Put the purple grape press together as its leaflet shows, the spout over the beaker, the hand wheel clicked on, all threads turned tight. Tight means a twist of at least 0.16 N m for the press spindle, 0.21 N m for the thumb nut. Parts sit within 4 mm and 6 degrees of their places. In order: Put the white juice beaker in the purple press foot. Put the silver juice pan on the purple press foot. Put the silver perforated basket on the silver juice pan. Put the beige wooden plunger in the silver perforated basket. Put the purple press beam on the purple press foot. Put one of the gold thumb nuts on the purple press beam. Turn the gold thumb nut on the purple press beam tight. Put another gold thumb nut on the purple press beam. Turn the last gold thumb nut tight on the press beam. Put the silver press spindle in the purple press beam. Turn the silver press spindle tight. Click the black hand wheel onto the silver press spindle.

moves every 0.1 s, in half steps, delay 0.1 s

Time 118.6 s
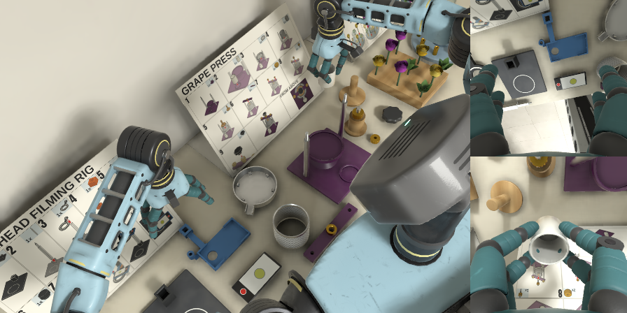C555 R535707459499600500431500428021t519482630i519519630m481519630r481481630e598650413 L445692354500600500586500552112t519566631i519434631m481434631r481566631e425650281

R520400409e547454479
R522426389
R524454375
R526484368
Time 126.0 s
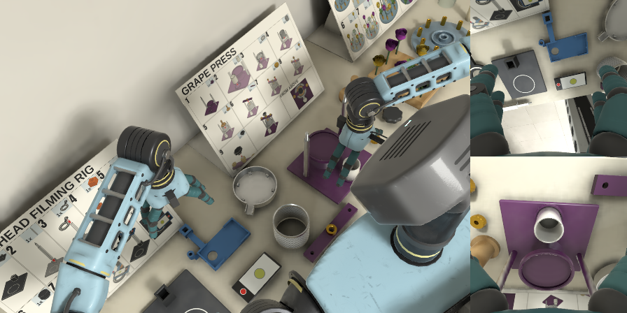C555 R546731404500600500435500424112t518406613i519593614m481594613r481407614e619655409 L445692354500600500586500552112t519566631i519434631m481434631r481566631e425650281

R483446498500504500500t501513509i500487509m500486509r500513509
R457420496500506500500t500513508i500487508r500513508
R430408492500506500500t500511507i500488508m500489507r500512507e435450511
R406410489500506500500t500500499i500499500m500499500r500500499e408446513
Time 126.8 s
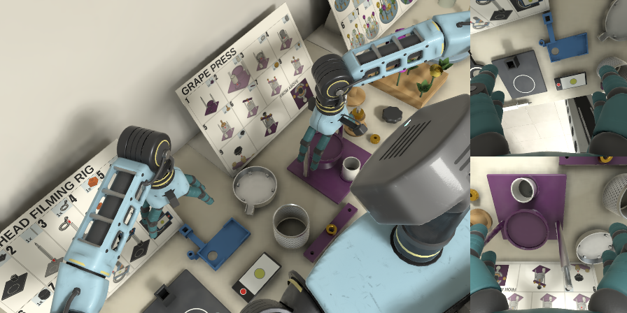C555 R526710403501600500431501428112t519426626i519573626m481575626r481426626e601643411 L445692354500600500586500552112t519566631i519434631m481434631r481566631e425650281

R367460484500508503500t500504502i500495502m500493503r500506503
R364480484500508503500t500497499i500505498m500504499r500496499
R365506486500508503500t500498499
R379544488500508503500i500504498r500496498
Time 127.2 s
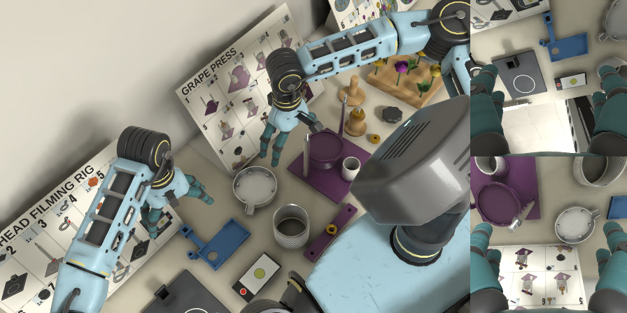C555 R503702401501600500427501431112t519429628i519570628m481570628r481430628e578640409 L445692354500600500586500552112t519566631i519434631m481434631r481566631e425650281

R399578490502508504500m500502499
R429604494
R457614496503506503500
R477602498503506503500
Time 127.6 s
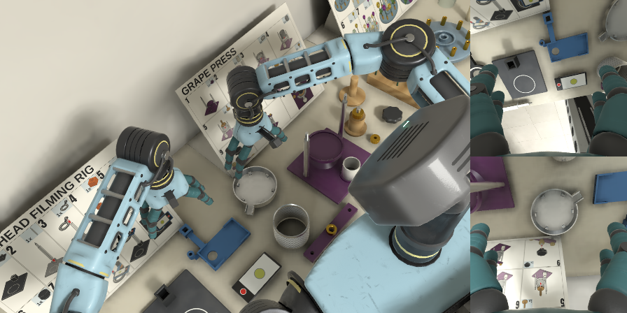C555 R484713399501600499424500435112t519426627i519574627m481574627r481426627e560647404 L445693354500600500586500552112t519566631i519434631m481434631r481566631e425650281

R493580499
R500548500
R503524500
hold
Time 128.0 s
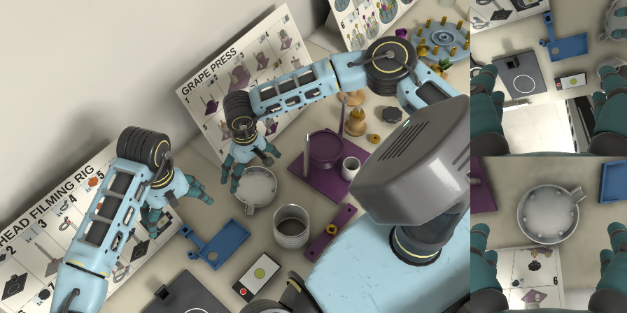C555 R481727398501600500423500437112t519426627i519574627m481574627r481426626e556654403 L445692354500600500586500552112t519566631i519434631m481434631r481566631e425650281

hold
hold
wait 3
R504500501
hold
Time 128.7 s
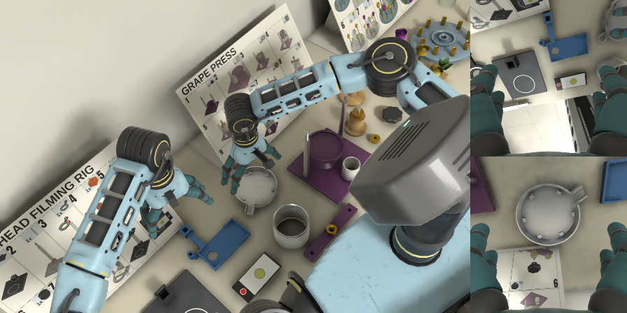C555 R481728398500600500423500437112t519426627i519574627m481574627r481426626e556654403 L445692354500600500586500552112t519566631i519434631m481434631r481566631e425650281

R504500501
hold
hold
R504524498
R504552498
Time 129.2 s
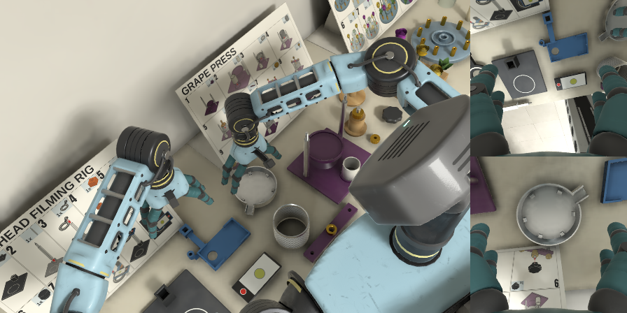C555 R481728399500600500423500437112t519426627i519574627m481574627r481426626e556654403 L445692354500600500586500552112t519566631i519434631m481434631r481566631e425650281

R504582498499502501500
R504596498
R504590498
R503572497
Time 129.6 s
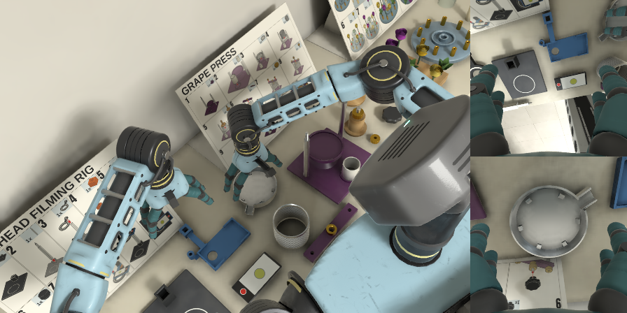C555 R482740398500600499422500437112t519426627i519574627m481574627r481426626e554660403 L445692354500600500586500552112t519566631i519434631m481434631r481566631e425650281

R503544497
hold
hold
hold
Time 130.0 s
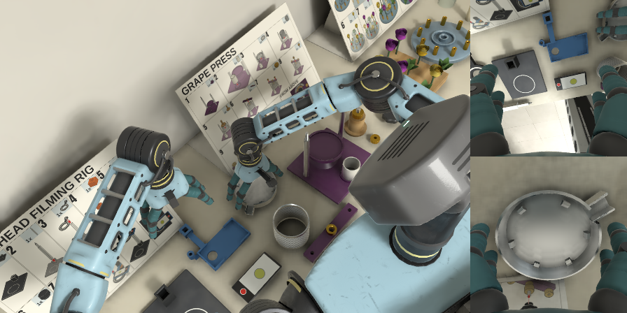C555 R482749398500600499422500437112t519426627i519574627m481574627r481426626e553666402 L445692354500600500586500552112t519566631i519434631m481434631r481566631e425650281

hold
Rt500506503i500495503m500494503r500505503
hold
Rt500506503m500494503r500505503
Rt500504503i500495503m500495503r500505503
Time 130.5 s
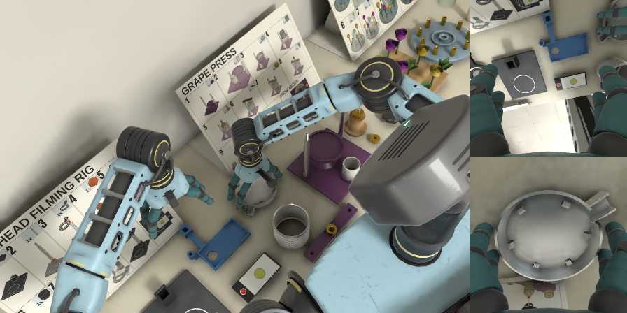C555 R482749398500600499422499437112t519430629i519571628m481570629r481429628e553666402 L445692354500600500586500552112t519566631i519434631m481434631r481566631e425650281

Rt500504502i500495502m500496502r500505502
Rt500505500i500495501m500496501r500505501
Rt500501500i500495500m500499500r500501500
Rt500501500i500498501m500499501r500503501
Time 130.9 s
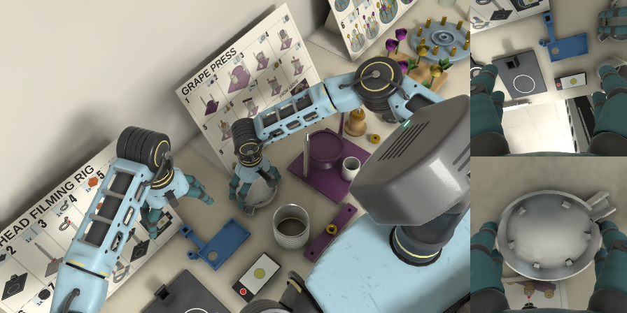C555 R482749398500600499422499437112t519435631i519566631m481566631r481434630e553666402 L445692354500600500586500552112t519566631i519434631m481434631r481566631e425650281

Rt500509504i500485505m500485505r500517505
Rt500520505i500471506m500470506r500531506
Rt500526505i500461504m500460505r500541505
hold
Ri500461503
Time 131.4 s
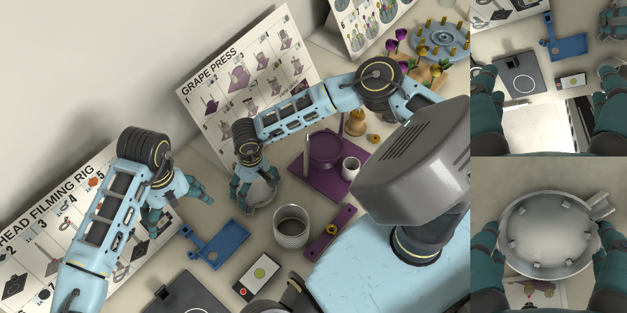C555 R482749398500600499422499437108t520438632i519562632m481564632r481437632e553665402 L445692354500600500586500552112t519566631i519434631m481434631r481566631e425650281

Ri500461504
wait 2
R503476500
R503448500
R504410501
R510384501
R516368504
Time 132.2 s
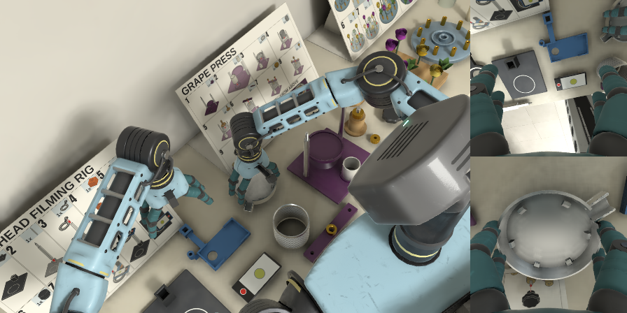C555 R482742398500600500422499437108t520438632i519563632m481564632r481437632e555662403 L445693354500600500586500552112t519566631i519434631m481434631r481566631e425650281

R521362506
R529364510
R536366514
R547372520501492499500
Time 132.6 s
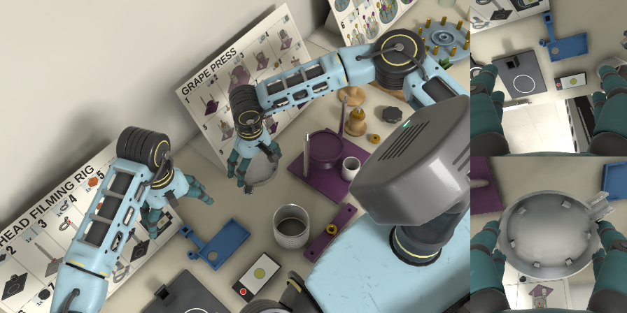C555 R485721399499600500422499437108t520438632i519563632m481564632r481437632e560650405 L445692354500600500586500552112t519566631i519434631m481434631r481566631e425650281

R559376522500484497500
R572384529499468499500
R583394534499454499500
R595410539500444500500
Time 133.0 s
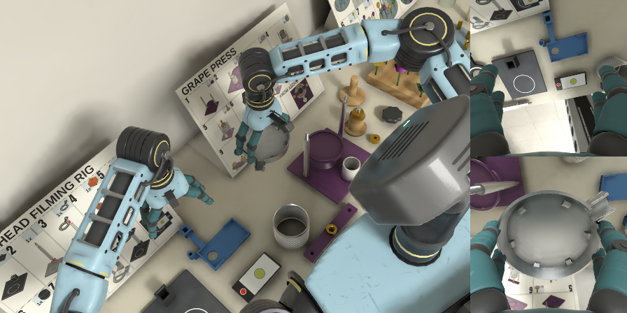C555 R493700403499600500427500431108t520438632i519563632m481564632r481437632e570641407 L445693354500600500586500552112t519566631i519434631m481434631r481566631e425650281

R606424545501440499500e594478511
R615444547501440499500
R620468550500440497500
R615510547500440497500
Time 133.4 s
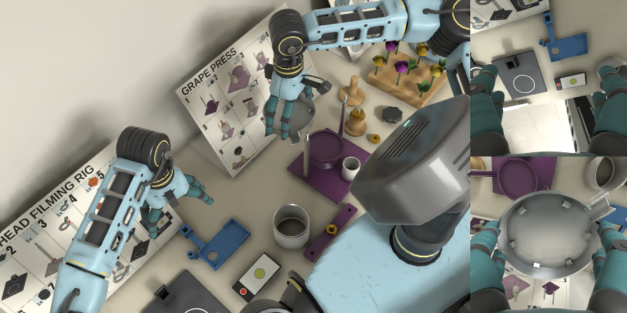C555 R509687411499600500454500411108t520438632i519563632m481564632r481437632e587638409 L445692354500600500586500552112t519566631i519434631m481434631r481566631e425650281

R600552542500440497500
R575590532500440497500
R552614521500442497500t498523504i501461504m501462505r501539504
R531626510501448499500i501461503m501462504r501539504
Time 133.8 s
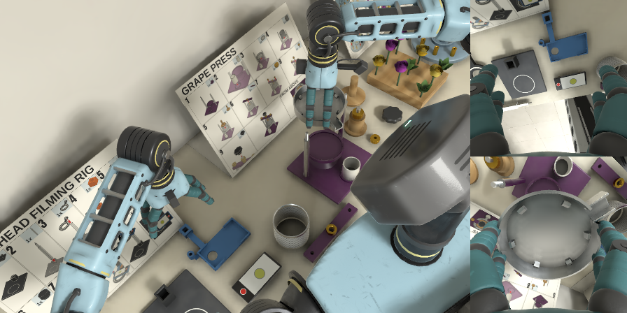C555 R526693418499600500487500401108t520438632i519563632m481564632r481437632e603644411 L446692354500600500586500552112t519566631i519434631m481434631r481566631e425650281

R517630502500458500500i501461504m501462505r501539504
R508628500500474500500i501461504m501462505r501538504e499546510
R504620498i501461504m501462505r501538504e492540509
R503598497i501461504m501462505r501538504e490532507
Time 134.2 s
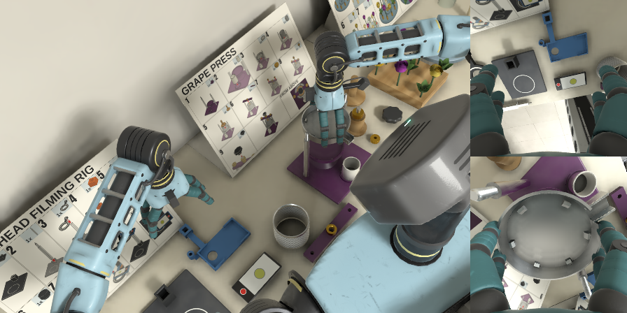C555 R530715420500600500513500401108t519438632i519563632m481564632r481437632e606653413 L445692354500600500586500552112t519566631i519434631m481434631r481566631e425650281

R501572496i501461503m501462504r501538504
R501540496501500501500i501461503m501462504r501538504
Ri501461504m502462505r501538504
R501504499i502461503m502462504r502539504
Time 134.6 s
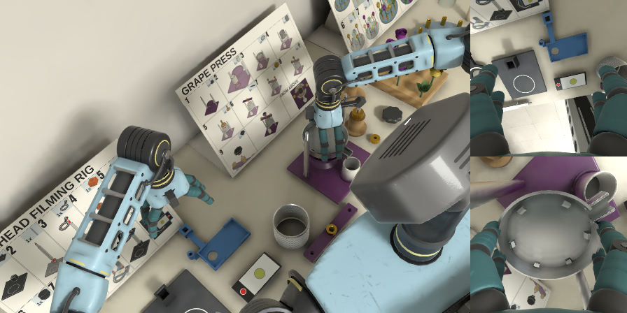C555 R530729420500600500515500401108t519438632i519562632m481564632r481437632e605657414 L445692354500600500586500552112t519566631i519434631m481434631r481566631e425650281

Ri502461503m502462504r502539504
Ri502461503m502462504r502539504
Ri502461503m502462504r502538504
Ri502461503m502462504r502538504
Ri502461503m502462504r502538504
R500496497i502461503m502462504r502538504
Ri502461503m502462504r502538504
Ri502461503m502462504r502538504
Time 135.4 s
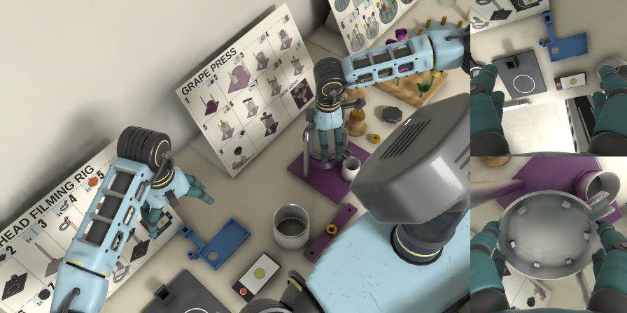C555 R530729420500600500515500401108t519438632i519562632m481564632r481437632e605658414 L445692354500600500586500552112t519566631i519434631m481434631r481566631e425650281

Ri502461503m502462504r502538504
Ri502461503m502462504r502538504
Ri502461503m502462504r502538504
Ri502461503m502462504r502538504
R503500500i502461503m502462504r502538504
R503502500499500499500i502461503m502462504r502538504
R504506501i502461503m502462504r502538504
R503508500i502461503m502462504r502538504
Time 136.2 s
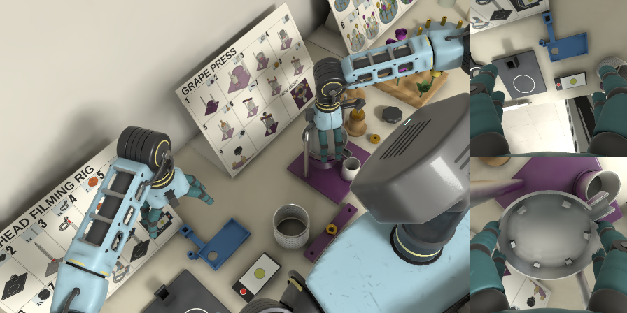C555 R530730420500600500515500401108t519438632i519562632m481564632r481437632e604658414 L445692354500600500586500552112t519566631i519434631m481434631r481566631e425650281

R503512500i502461503m502462504r502538504
R503512497i502461503m502462504r502538504
R503512497i502461503m502462504r502538504
R501508499i502461503m502462504r502538504
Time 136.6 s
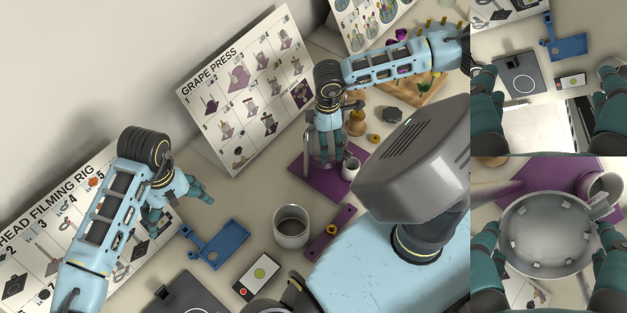C555 R530732420501600499515499401108t519438632i519562632m481564632r481437632e604659414 L445692354500600500586500552112t519566631i519434631m481434631r481566631e425650281

R501506499i502461503m502462504r502538504
R501504499i502461503m502462504r502538504
R501504499i502461503m502462504r502538504
R501506499t498524504i502461503m502462504r502538504
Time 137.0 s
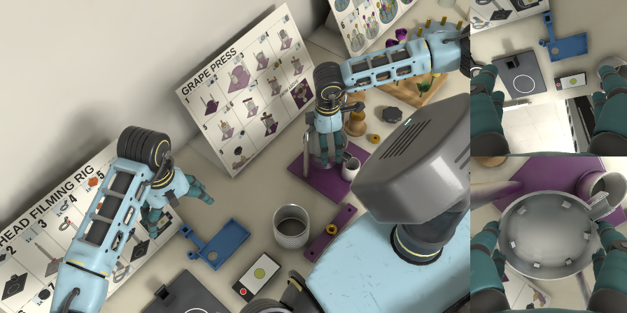C555 R530733420500600500515500401108t519438632i519562632m481564632r481437632e604659414 L445692354500600500586500552112t519566631i519434631m481434631r481566631e425650281

R501498499i502461503m502462504r502538504
Ri502461503m502462504r502538504
Ri502461503m502462504r502538504
Ri502461503m502462504r502538504
Ri502461504m502462505r502538504
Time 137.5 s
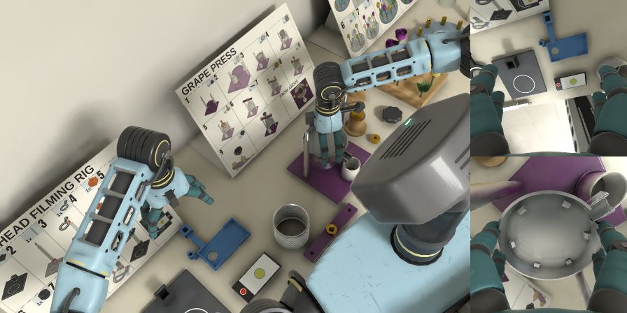C555 R530733420500600500515500401108t519438632i519562632m481564632r481437632e604659414 L445692354500600500586500552112t519566631i519434631m481434631r481566631e425650281

Ri502461503m502462504r502538504
Rt499515504i501475505m501475505r501525505
Rt500503501i500494502m500494502r500506502
R501500499500498500500t500499500i500501500m500501500r500498500
Rt500497499i500503499m500503499r500497499
R501498499500500500500t500495498i500505498m500505498r500495498
Rt499494497i500506497m500505497r500495497
R501492499500500500500
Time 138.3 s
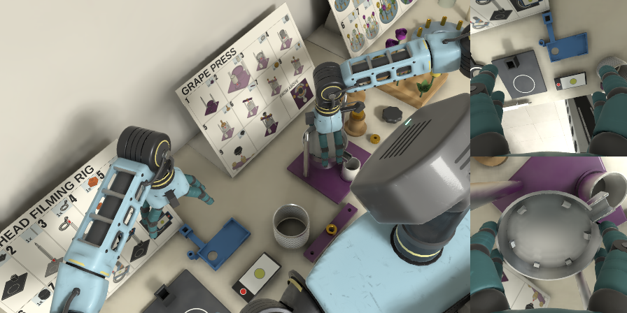C555 R530733420501600500515499401112t519434631i519566631m481568630r481432630e604659414 L445692354500600500586500552112t519566631i519434631m481434631r481566631e425650281

R501470499m500502499r500498499
R500444494
R495414485
R488394469
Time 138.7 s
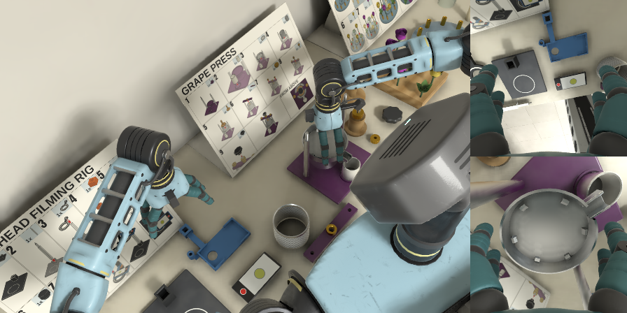C555 R530729420500600500515500401112t518429628i519571628m481572628r481429628e605658414 L445692354500600500586500552112t519566631i519434631m481434631r481566631e425650281

R476390447
R467398427
R459410412
R454420402e446452493
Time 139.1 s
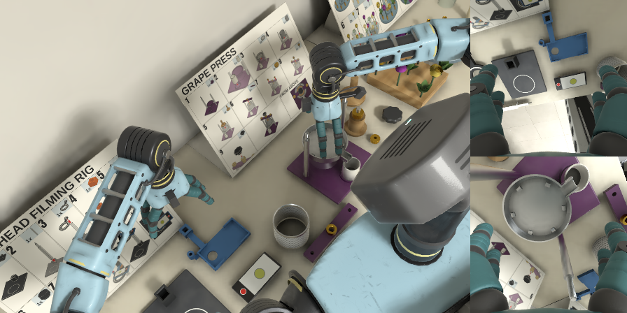C555 R526712413500600500515500401112t518429628i519571628m481572628r481429628e603651413 L445692354500600500586500552112t519566631i519434631m481434631r481566631e425650281

R450430395
R448438391
R447446387
R447460384499500501500
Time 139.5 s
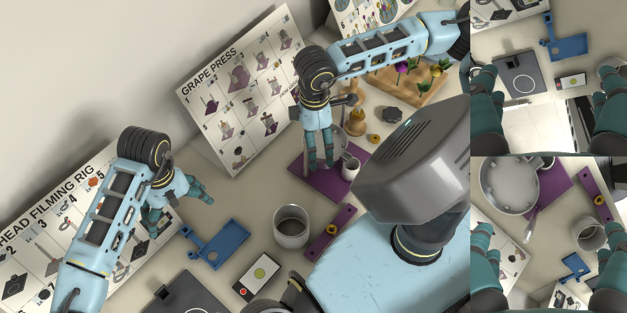C555 R518699396501600500515500401112t518429628i519571628m481572628r481429628e593643412 L445692354500600500586500552112t519566631i519434631m481434631r481566631e425650281

R447482381
R448510386
R454548400
R463580419
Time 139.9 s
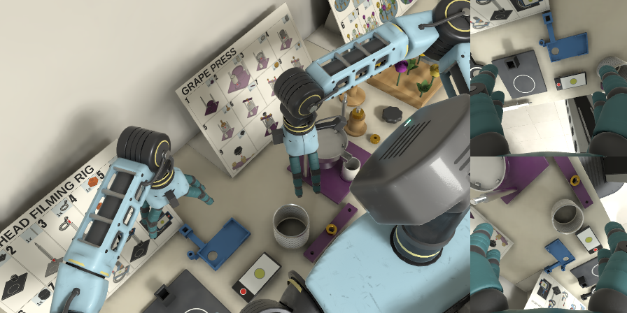C555 R509695377500600501515501401112t518429628i519571628m481572628r481429628e579639408 L445692354500600500586500552112t519566631i519434631m481434631r481566631e425650281

R477604443
R489606465
R497590480
R501566490
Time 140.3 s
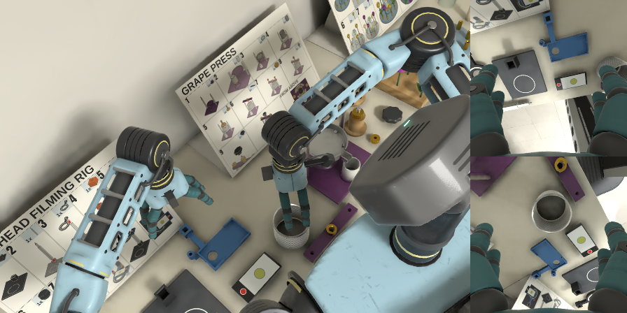C555 R504710366501600500515500401112t518429628i519571628m481572628r481429628e568643406 L445693354500600500586500552112t519566631i519434631m481434631r481566631e425650281

R501538496
hold
hold
hold
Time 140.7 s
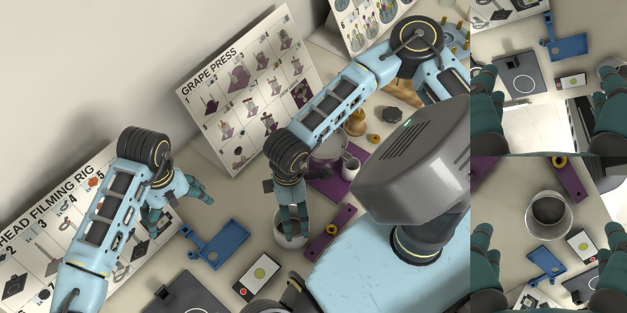C555 R503718365500600500515500401112t518429628i519571628m481572628r481429628e565647407 L445692354500600500586500552112t519566631i519434631m481434631r481566631e425650281

hold
hold
R504506498t500502501i500498501m500495502r500504502
R504514498t500512503i500488503m500486503r500513503
R504526498m500486502r500513502
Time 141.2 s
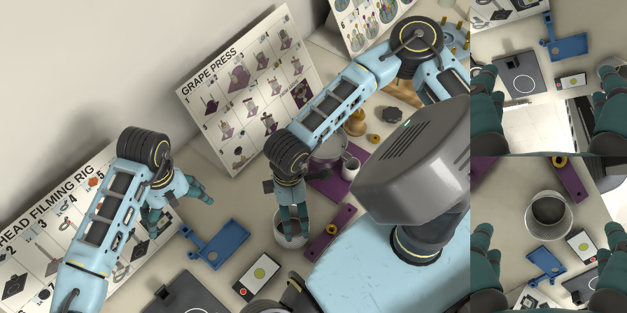C555 R503719365500600500515500401112t518431629i519570629m481569629r481431629e566647407 L445692354500600500586500552112t519566631i519434631m481434631r481566631e425650281

R503534500m500493501r500507501e493506499
R503542500t500505500i500493501m500495500r500505500e492512500
R503546500t500503500i500494501m500496501r500504501
R506548500t500509501i500486502m500486502r500514502
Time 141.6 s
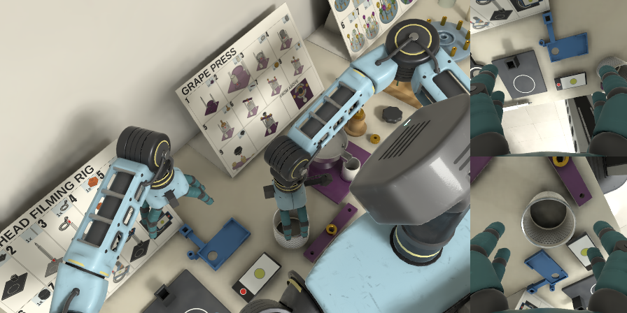C555 R503725365500600500515500401100t518443631i519558631m481558631r481442631e564648407 L445692354500600500586500552112t519566631i519434631m481434631r481566631e425650281

R504548498t500503501i500496501m500495501r500505501
R506548500t500508501i500488501m500488501r500512501
R503544500t500496499i500505498m500506498r500494498
R503540500
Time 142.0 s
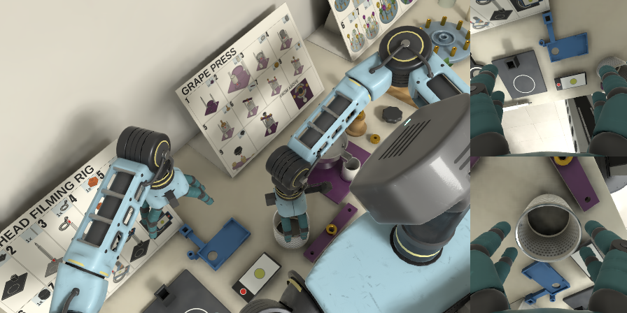C555 R504733365500600500515500401082t518450632i519548633m481547633r481452633e563652407 L445692354500600500586500552112t519566631i519434631m481434631r481566631e425650281

R503532500i500508499
R504526498
R504518498m500502500r500499500
hold
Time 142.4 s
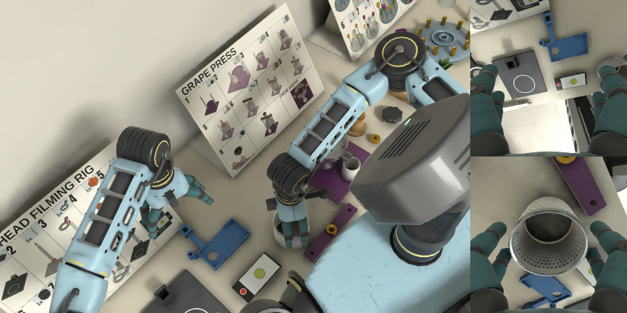C555 R504739365500600500515500401096t518444631i519556631m481555631r481444631e562655407 L445692354500600500586500552112t519566631i519434631m481434631r481566631e425650281

R501504499
hold
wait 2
Rt500505500i500496500m500495500r500505500
hold
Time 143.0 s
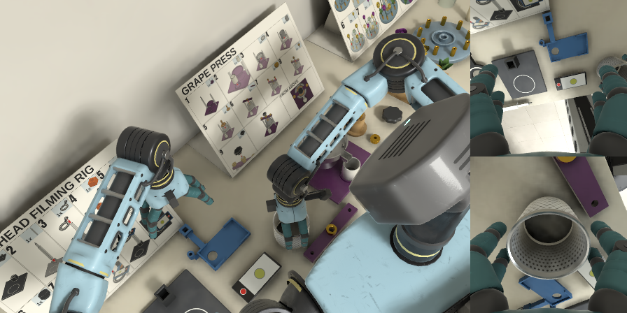C555 R504740365500600500515500401096t518444631i519556631m481556631r481444631e561656407 L445692354500600500586500552112t519566631i519434631m481434631r481566631e425650281

Rt500505500i500496500m500495500r500505500
Rt500505500i500496500m500495500r500505500
Rt500505500i500496500m500495500r500505500
Rt500505500i500496500m500495500r500505500
Rt500505500i500496500m500495500r500505500
